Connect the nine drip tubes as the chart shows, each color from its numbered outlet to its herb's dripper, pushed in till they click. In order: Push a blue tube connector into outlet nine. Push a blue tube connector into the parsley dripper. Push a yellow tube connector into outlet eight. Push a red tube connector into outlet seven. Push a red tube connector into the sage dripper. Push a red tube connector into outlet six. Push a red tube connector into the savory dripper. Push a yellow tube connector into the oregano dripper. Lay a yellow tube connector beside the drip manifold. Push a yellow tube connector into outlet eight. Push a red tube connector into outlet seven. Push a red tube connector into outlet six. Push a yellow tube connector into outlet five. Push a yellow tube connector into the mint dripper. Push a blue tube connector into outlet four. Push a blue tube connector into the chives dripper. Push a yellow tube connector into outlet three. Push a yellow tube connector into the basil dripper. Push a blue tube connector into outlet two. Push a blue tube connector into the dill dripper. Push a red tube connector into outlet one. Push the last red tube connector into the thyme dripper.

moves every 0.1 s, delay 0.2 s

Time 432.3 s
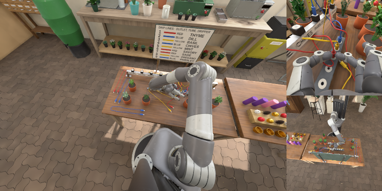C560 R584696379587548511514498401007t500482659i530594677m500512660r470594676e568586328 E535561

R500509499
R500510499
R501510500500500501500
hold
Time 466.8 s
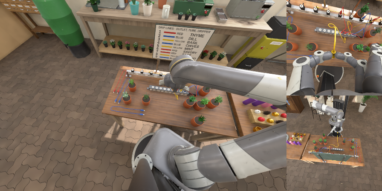C561 R545621342515588546598491485006t500482658i530612667m500512661r470602673e619552261 E535561

R495449493510510498500t500515491i500498501m500477485r500497502e478474475
R496449492510510497500e477475476
R495449493510510497500t500516490i500502499m500476484r500496502e475476478
R495448493510510497500e474478479
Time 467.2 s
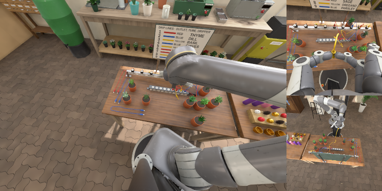C560 R543598340524579556595493469006t500482658i530606672m500511661r470599674e610540250 E535561

R495448493510510496500
R496449493510510495500e475483489
R497454493509509495500e485491506
R500463493508507495500t500516489i500501499m500475483r500498500e495498517
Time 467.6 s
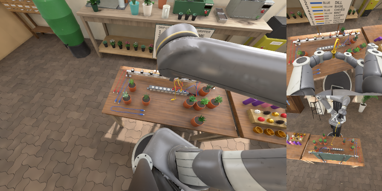C560 R541578337535570563590494456006t500483658i530607671m500512661r470596676e602533243 E535561

R504476492506505496500e503504519
R508490491504503497500e510509518
R511499492504502497500e515513518
R512504493503501497500e517515520
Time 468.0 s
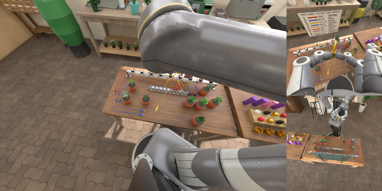C560 R542561333546559566584495446006t500483658i530604673m500512661r470594676e601533249 E535561

R510505495502500498500e514513518
R507504497e509509514
R504503498500501499500t500515490i500504497m500477485r500500501e504505509
R501501499t500511493i500503498m500482489r500498502
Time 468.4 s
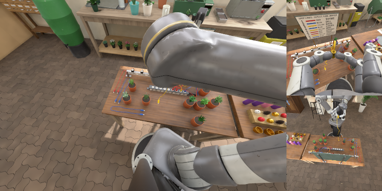C560 R546562330548555569584495446006t500483658i530603673m500512661r470594676e607539257 E535561

Rt500508495i500503498m500488493r500497502
Rr500498501
Ri500505497
Rr500501499
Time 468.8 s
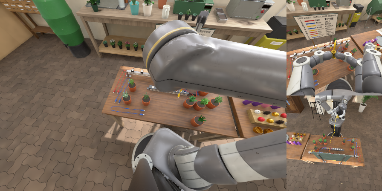C560 R546563329549554568583494445006t500483658i530602674m500512661r470593677e607540258 E535561

hold
hold
hold
R500505500
